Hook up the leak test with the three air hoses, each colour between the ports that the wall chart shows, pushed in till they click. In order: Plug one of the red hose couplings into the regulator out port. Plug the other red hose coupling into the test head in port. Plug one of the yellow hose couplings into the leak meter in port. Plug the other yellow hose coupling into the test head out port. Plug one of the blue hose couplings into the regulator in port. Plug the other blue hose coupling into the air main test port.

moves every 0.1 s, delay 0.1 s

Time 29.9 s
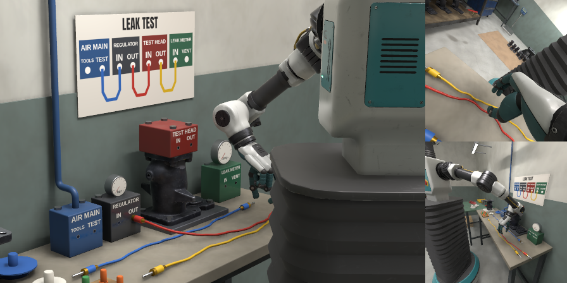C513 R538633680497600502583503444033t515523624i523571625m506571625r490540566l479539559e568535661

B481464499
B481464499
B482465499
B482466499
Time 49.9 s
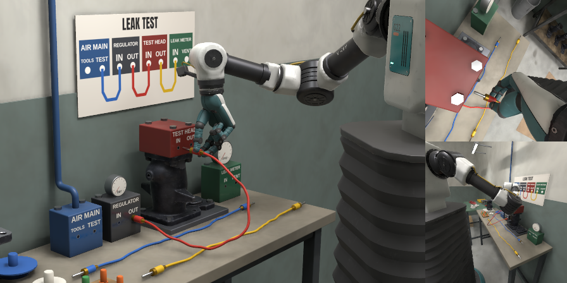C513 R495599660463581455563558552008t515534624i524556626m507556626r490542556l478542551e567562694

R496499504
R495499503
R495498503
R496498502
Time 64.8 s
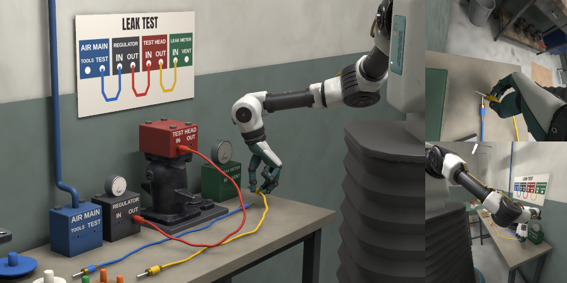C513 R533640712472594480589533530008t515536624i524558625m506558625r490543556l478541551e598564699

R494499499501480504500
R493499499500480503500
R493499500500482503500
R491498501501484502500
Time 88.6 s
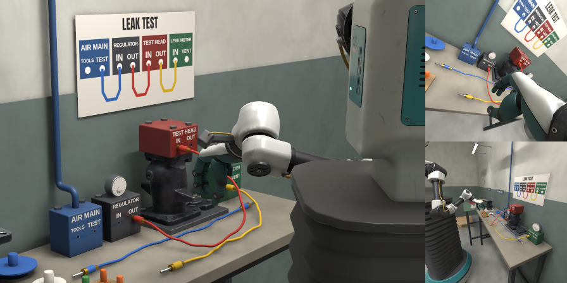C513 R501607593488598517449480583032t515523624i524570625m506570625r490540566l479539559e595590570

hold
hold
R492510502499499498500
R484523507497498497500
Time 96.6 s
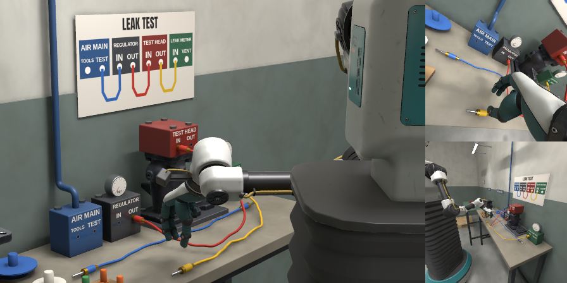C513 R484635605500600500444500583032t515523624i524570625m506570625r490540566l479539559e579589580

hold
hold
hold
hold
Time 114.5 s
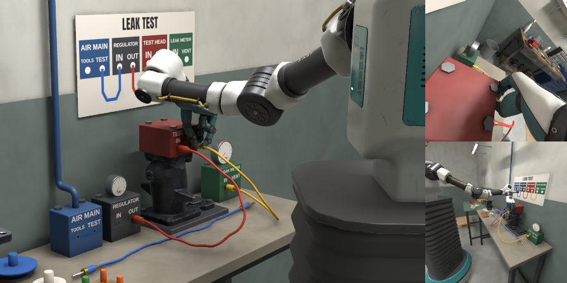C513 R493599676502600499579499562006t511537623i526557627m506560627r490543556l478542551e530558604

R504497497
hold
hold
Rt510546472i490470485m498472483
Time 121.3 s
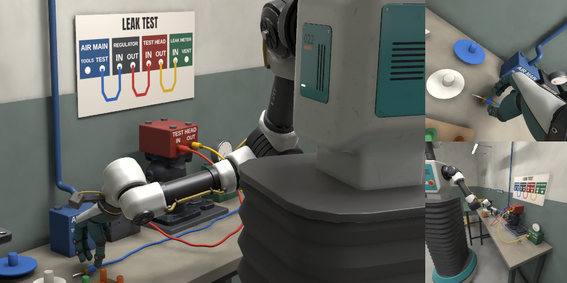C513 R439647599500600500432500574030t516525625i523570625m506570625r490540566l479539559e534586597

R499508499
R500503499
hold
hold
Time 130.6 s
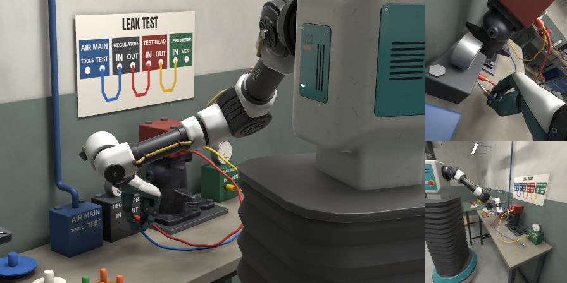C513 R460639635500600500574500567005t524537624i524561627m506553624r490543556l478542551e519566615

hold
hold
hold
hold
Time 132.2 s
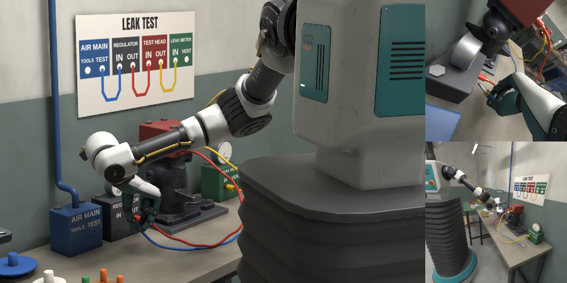C513 R460639635500600500574500567005t524537624i524561627m506553624r490543556l478542551e519566615

hold
hold
hold
hold
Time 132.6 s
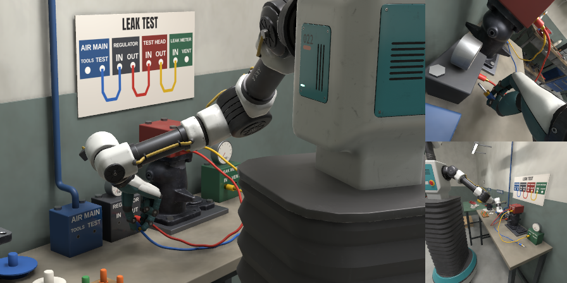C513 R460639635500600500574500567005t524537624i524561627m506553624r490543556l478542551e519566615

hold
hold
hold
hold
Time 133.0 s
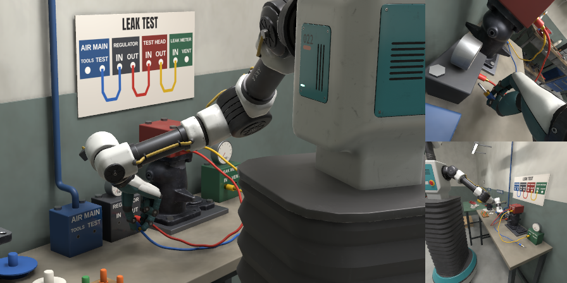C513 R460639635500600500574500567005t524537624i524561627m506553624r490543556l478542551e519566615

hold
hold
hold
hold
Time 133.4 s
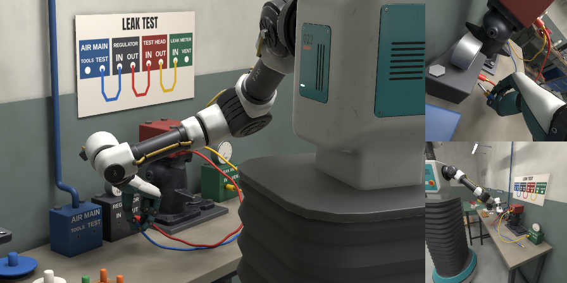C513 R460639635500600500574500567005t524537624i524561627m506553624r490543556l478542551e519566615

hold
hold
hold
hold
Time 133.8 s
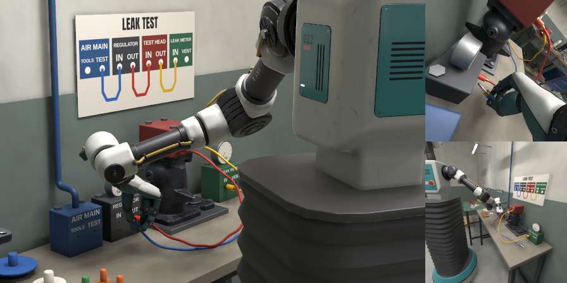C513 R460639635500600500574500567005t524537624i524561627m506553624r490543556l478542551e519566615

hold
hold
hold
hold
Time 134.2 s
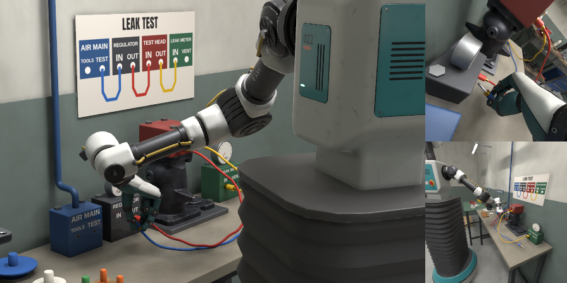C513 R460639635500600500574500567005t524537624i524561627m506553624r490543556l478542551e519566615

hold
hold
hold
hold
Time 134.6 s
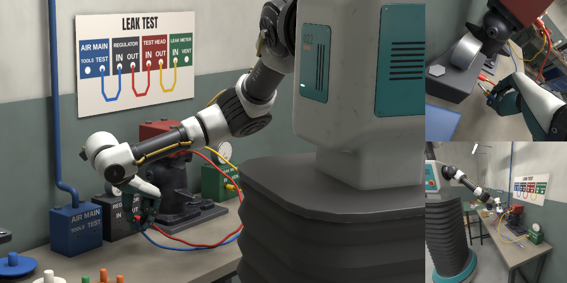C513 R460639635500600500574500567005t524537624i524561627m506553624r490543556l478542551e519566615

hold
hold
hold
hold
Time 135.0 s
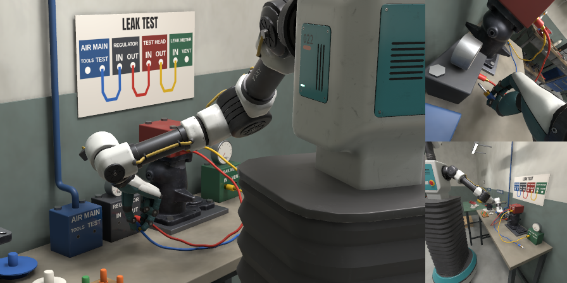C513 R460639635500600500574500567005t524537624i524561627m506553624r490543556l478542551e519566615

hold
hold
hold
hold
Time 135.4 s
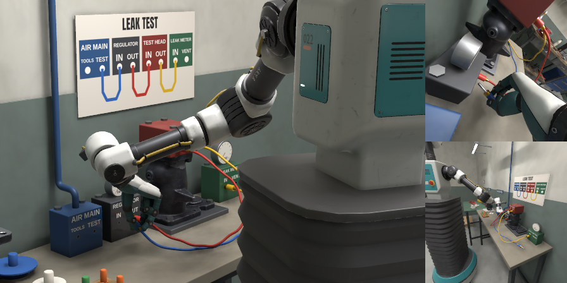C513 R460639635500600500574500567005t524537624i524561627m506553624r490543556l478542551e519566615

hold
hold
hold
hold
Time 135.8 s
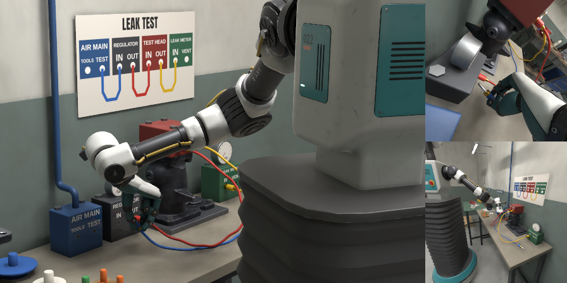C513 R460639635500600500574500567005t524537624i524561627m506553624r490543556l478542551e519566615

hold
hold
hold
hold
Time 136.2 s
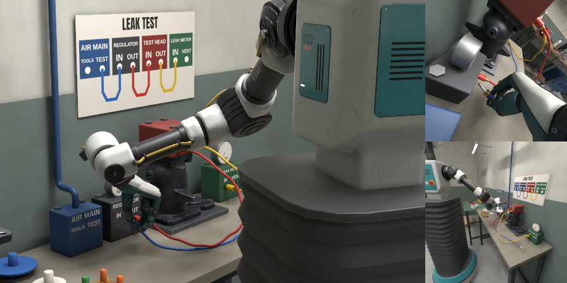C513 R460639635500600500574500567005t524537624i524561627m506553624r490543556l478542551e519566615

hold
hold
hold
hold
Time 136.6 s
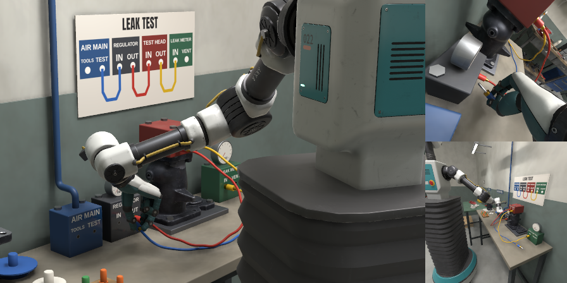C513 R460639635500600500574500567005t524537624i524561627m506553624r490543556l478542551e519566615

hold
hold
hold
hold
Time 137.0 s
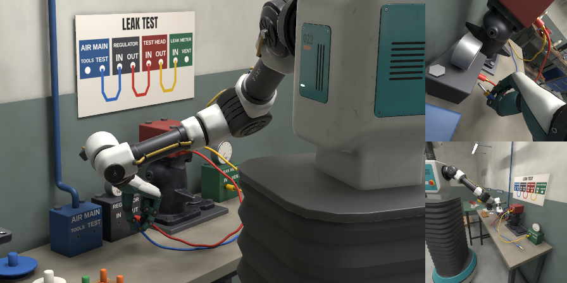C513 R460639635500600500574500567005t524537624i524561627m506553624r490543556l478542551e519566615

hold
hold
hold
hold
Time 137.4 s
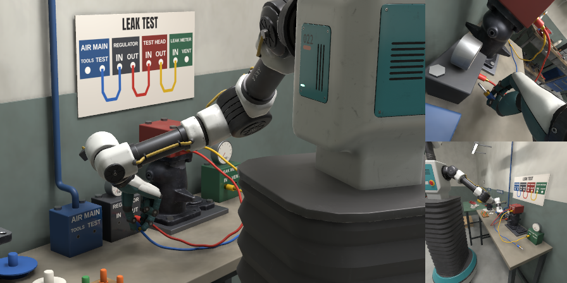C513 R460639635500600500574500567005t524537624i524561627m506553624r490543556l478542551e519566615

hold
hold
hold
hold
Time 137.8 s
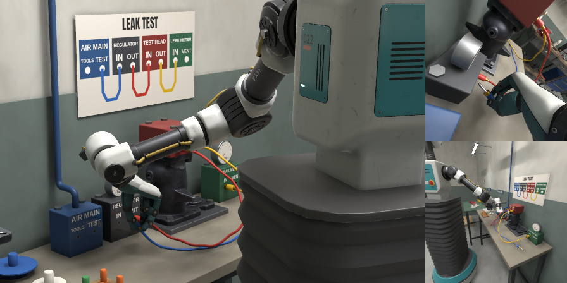C513 R460639635500600500574500567005t524537624i524561627m506553624r490543556l478542551e519566615

hold
hold
hold
hold
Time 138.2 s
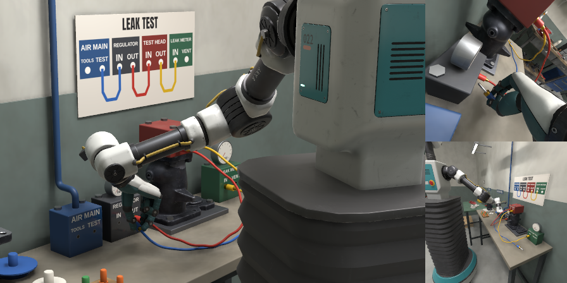C513 R460639635500600500574500567005t524537624i524561627m506553624r490543556l478542551e519566615

hold
hold
hold
hold
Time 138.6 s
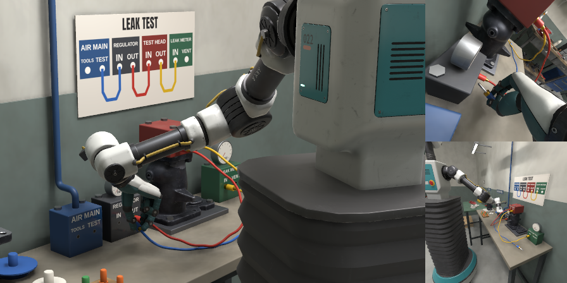C513 R460639635500600500574500567005t524537624i524561627m506553624r490543556l478542551e519566615

hold
hold
hold
hold
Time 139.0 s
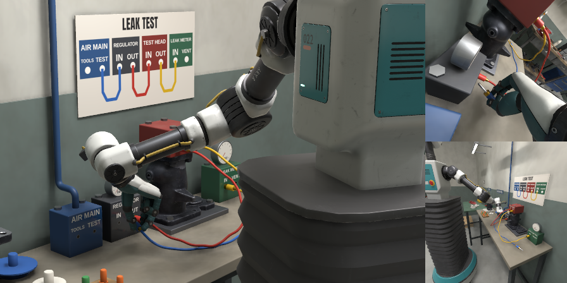C513 R460639635500600500574500567005t524537624i524561627m506553624r490543556l478542551e519566615

hold
hold
hold
hold
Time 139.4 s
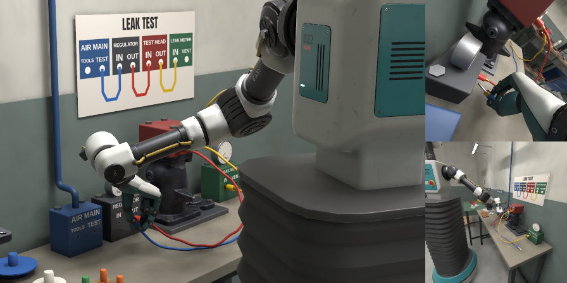C513 R460639635500600500574500567005t524537624i524561627m506553624r490543556l478542551e519566615

hold
hold
hold
hold
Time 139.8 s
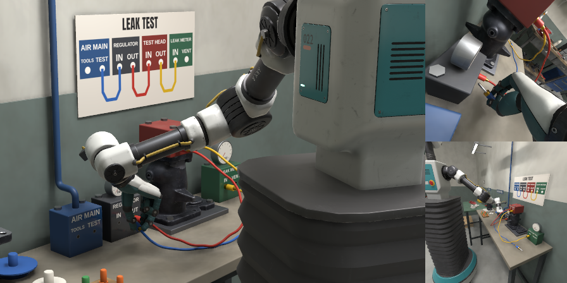C513 R460639635500600500574500567005t524537624i524561627m506553624r490543556l478542551e519566615

hold
hold
hold
hold
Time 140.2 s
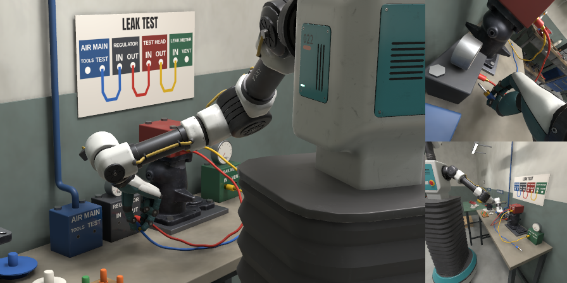C513 R460639635500600500574500567005t524537624i524561627m506553624r490543556l478542551e519566615

hold
hold
hold
hold
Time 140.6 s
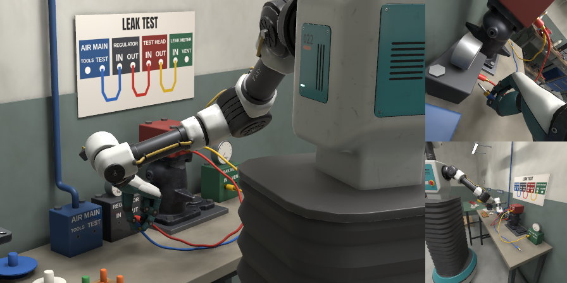C513 R460639635500600500574500567005t524537624i524561627m506553624r490543556l478542551e519566615

hold
hold
hold
hold
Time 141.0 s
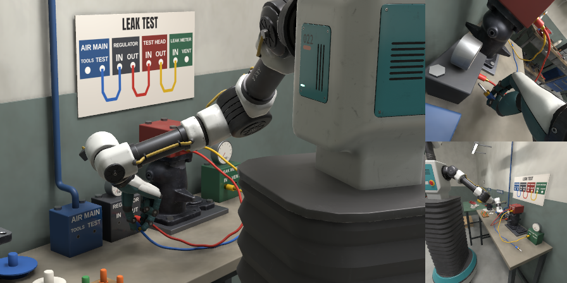C513 R460639635500600500574500567005t524537624i524561627m506553624r490543556l478542551e519566615

hold
hold
hold
hold
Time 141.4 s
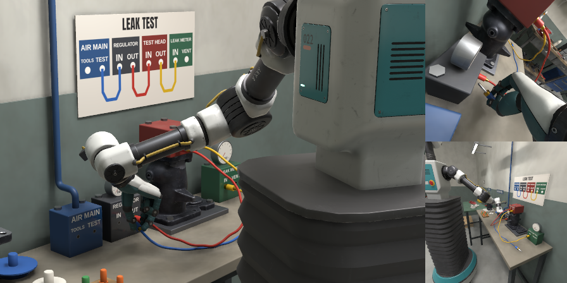C513 R460639635500600500574500567005t524537624i524561627m506553624r490543556l478542551e519566615

hold
hold
R500498499500498500500
R500499499500494499500
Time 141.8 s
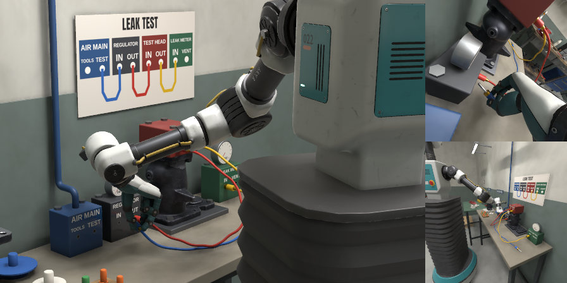C513 R460639635500600500574500567005t524537624i524561627m506553624r490543556l478542551e519566615

R500499499500489499500
R500499499500486499500
R500499500500483500500
R501499500499482500500
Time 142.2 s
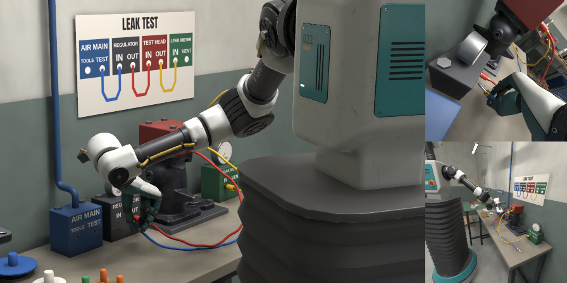C513 R460639635501600500563500578005t524537624i524561627m506552624r490543556l478542551e521565616

R501499500499482499500
R501499500500484499500
R501499501500487500500
R502499501500491500500
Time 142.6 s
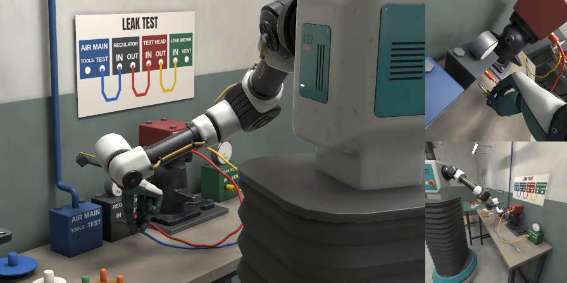C513 R460640635502600499543500590005t524536624i524560627m506552624r490543556l478542551e525562619

hold
hold
hold
R500499501
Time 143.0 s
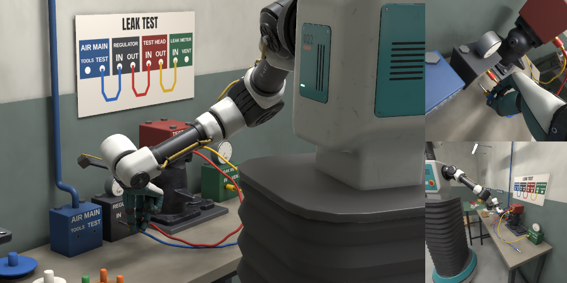C513 R460640635502600499538501593005t524537624i524561627m506552624r490543556l478542551e525561620

R499500503501499500500
R499500505501498500500
R497500506
R496499505
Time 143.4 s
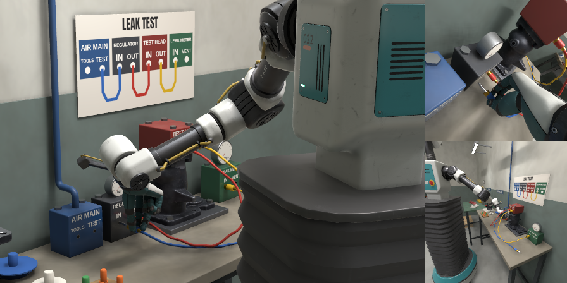C513 R459640636502600499536500593005t524537624i524561627m506552624r490543556l478542551e525562619

R496499504
R497498504
R496498505
R495497503i493468484m499479486
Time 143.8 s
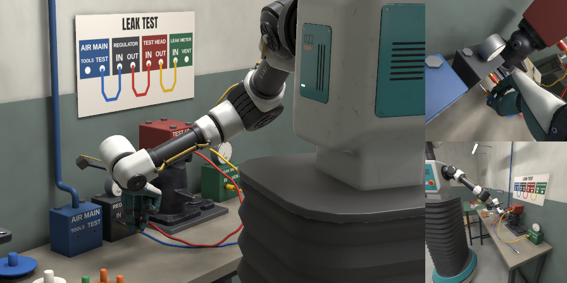C513 R459641638502600499536500593005t523536624i524560627m506553625r490543556l478542551e525563618

hold
hold
hold
R497496499
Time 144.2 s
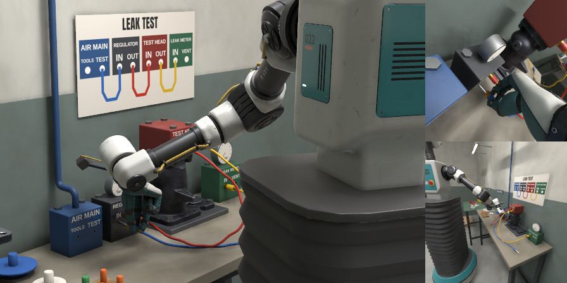C513 R459641638502600499536500593006t522536624i525560627m505553625r490543556l478542551e524563618

R499496497
R501496495
R503497494
R504498495
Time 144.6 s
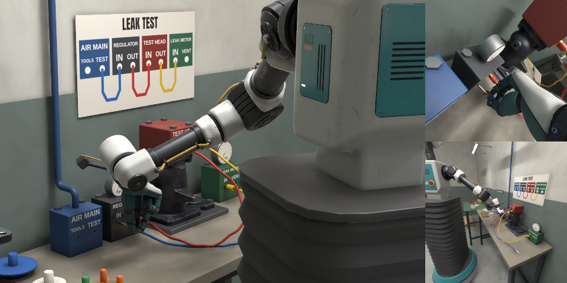C513 R459641637502600500536500593005t522536624i525560627m505553625r490543556l478542551e525562619

R503498496
R502498498
hold
hold
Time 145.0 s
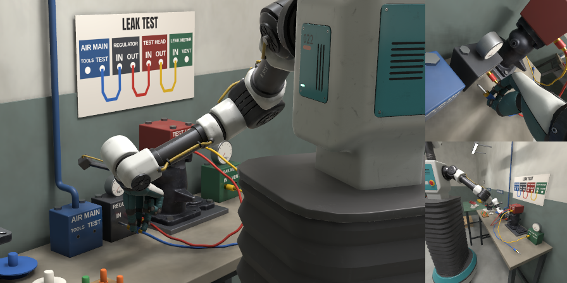C513 R460641637502600500536500593005t522536624i525560627m505553625r490543556l478542551e526561620

hold
hold
R500498499500502500500
R500498499500505500500
R499498499500506500500
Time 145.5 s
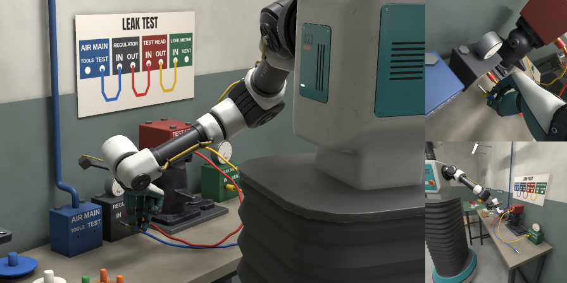C513 R460641637501600500539500592005t522536624i525560627m505553625r490543556l478542551e525562619

R499498500500505500500
R498498501500503499500
R496499502
R495499502
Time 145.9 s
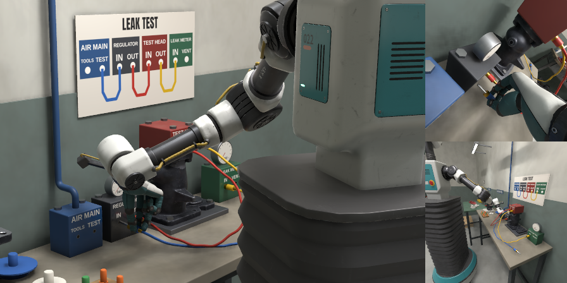C513 R459641637502600499543500590005t522536624i525560627m505553625r490543556l478542551e524564618

R496498502
R497497502
R496497502500500501500
hold
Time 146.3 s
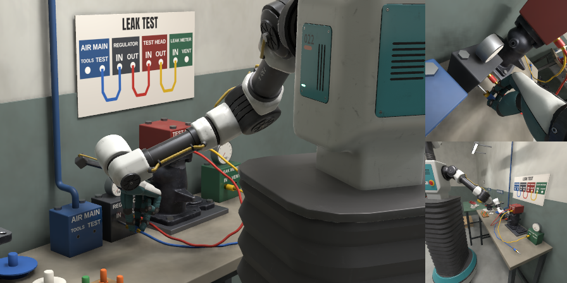C513 R459641638502600499543500590006t522536624i525560627m505553625r490543556l478542551e523564617

hold
hold
R499497499
R501497497
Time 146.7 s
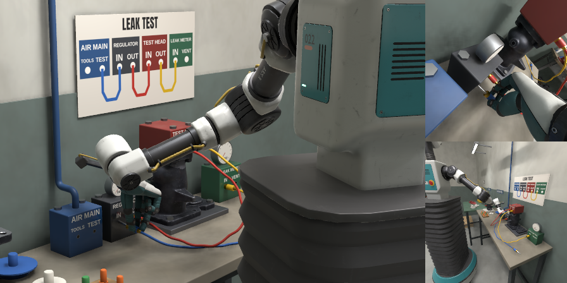C513 R459641638502600499543500590006t521536624i525560627m505553625r490543556l478542551e523564617

R503497495
R505498494
R505497495
R504498497
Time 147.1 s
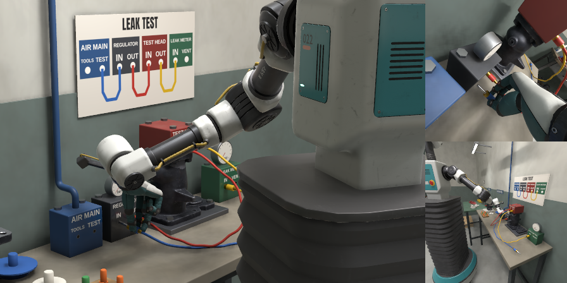C513 R460641637502600499543500590006t522536624i525560627m505553625r490543556l478542551e524563619

hold
R501499498
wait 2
R500498499
R499497499
R497496499500502500500
